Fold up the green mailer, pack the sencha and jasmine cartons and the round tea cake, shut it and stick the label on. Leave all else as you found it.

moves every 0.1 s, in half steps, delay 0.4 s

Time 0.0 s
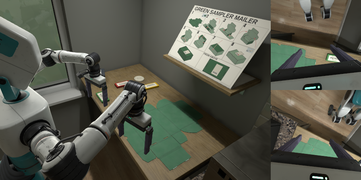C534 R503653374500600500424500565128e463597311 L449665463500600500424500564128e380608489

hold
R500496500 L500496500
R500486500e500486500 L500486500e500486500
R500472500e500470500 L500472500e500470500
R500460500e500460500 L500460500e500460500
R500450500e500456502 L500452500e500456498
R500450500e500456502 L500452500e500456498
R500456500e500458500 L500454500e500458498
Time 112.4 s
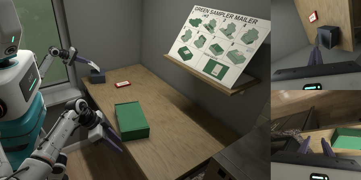C534 R488658374552585508486500599050e430611298 L418651567573551545447584490000e329670503

hold
L500502500
hold
hold
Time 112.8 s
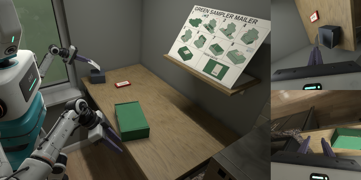C534 R488658374552585508486500599050e430611298 L419650567573551545448585490000e329670504

hold
L531496487
L562490472
L582486464
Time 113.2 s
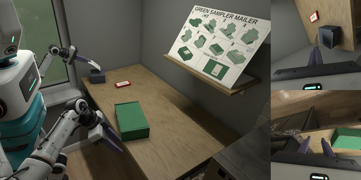C534 R488658374552585508486500599050e430611298 L419650567573551545448585490000e329670504

L591484459
L595484458
L595484456498498498500
L593484456
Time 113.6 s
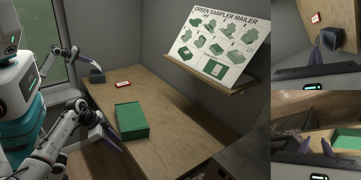C534 R488658374552585508486500599050e430611298 L425649565573551545447585490000e333670507

L592484453
L591488447e582482521
L586490440
L575494432500500500500
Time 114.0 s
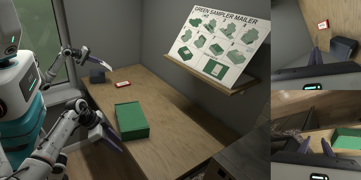C534 R488658374552585507486500599050e430611298 L446646555573551546448585489000e348668516

L564498426
L552500424
L544502425
L534504421e546502468
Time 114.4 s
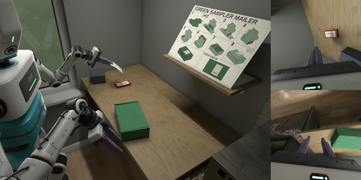C534 R488658374552585507486500599050e430611298 L466643544573551546448585489000e367665520

L529508418e540502467
L525508419e540504460
L523508419e538504456
L521510416e537504454
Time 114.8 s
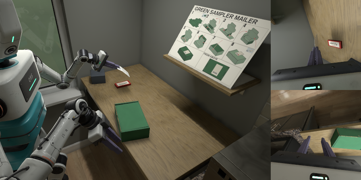C534 R488658374552585507486500599050e430611298 L478642528573551546448585489000e382665514

L520510422e532500457
L512506453e521492487
L503500484e511484520
R500500502500498500460 L500500498e507480532
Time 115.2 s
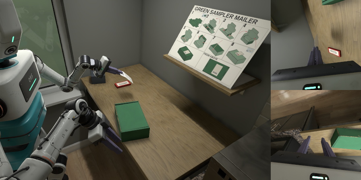C534 R488658374552585507486500599050e430611298 L483644509573551546448585489000e391665505

R508498514500488500500 L507504473e513492494
R519500530500476500500 L515508438e526502456
R530500550500460500500 L521510418500500500500e534500443
R537498566500448502500 L521510416e534496443
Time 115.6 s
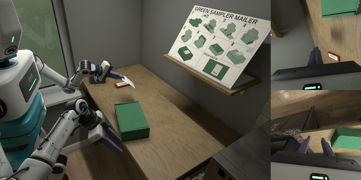C534 R488658374552585508486500599050e430612298 L486645498573550547448585489000e396664502

R541496576500440502500 L521508416e531494440
R543498581500434500500 L521510418e529492440
R544498581500432500500 L521510416500500500500e527490442
R544498581498432500500 L521510416e525488439
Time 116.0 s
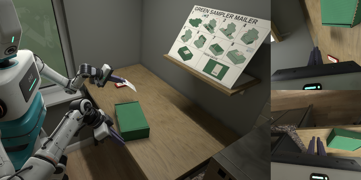C534 R492658380550585517468500595009e432612300 L489647487573551546448585489000e401663496

R543498581498432500500 L521508416e526482446
R543498579500432500500 L521508418e525478450
R540498570500438500500 L521508418e520478445
R534498561498446498500 L521510418e515478438
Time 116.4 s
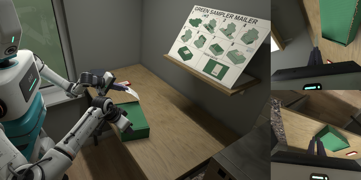C534 R501658398535586537427500569009e439612309 L493649469572551547448585488000e408661483

R524498547498458498500 L517508426e512480443
R516500533500472500500 L513506439498500500500e510482453
R509500518500486498500 L509504463
hold
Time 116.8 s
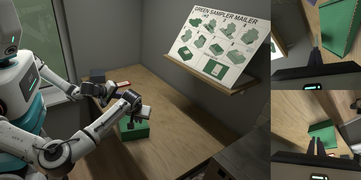C534 R511657415512587549403499525009e450612330 L498651450572551547448585488000e413657470

L500500500500502500500
R500502498500500500500
L500500500
R500500500
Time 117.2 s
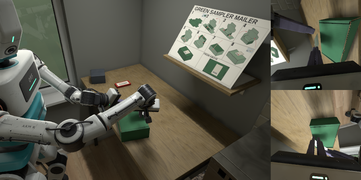C534 R515657423500586550400499501009e453610346 L501652437572551547448585488000e415653460

hold
hold
hold
hold
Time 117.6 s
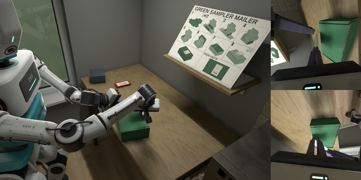C534 R515657422500586550400500501009e453610346 L501652437572551547448585488000e415653460

hold
L492512501
L484524499
L482526499
L480522496
L479522494500498500500
R499500504 L479524494
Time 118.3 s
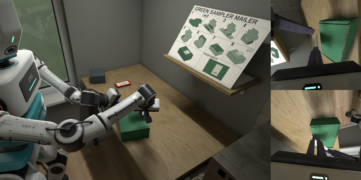C534 R515657422501586550400500501009e453610346 L500653437572551547448585488000e414654461

R495504519 L479532494
R489508537 L480534496
R488510547 L484534497
R487508550 L488532498
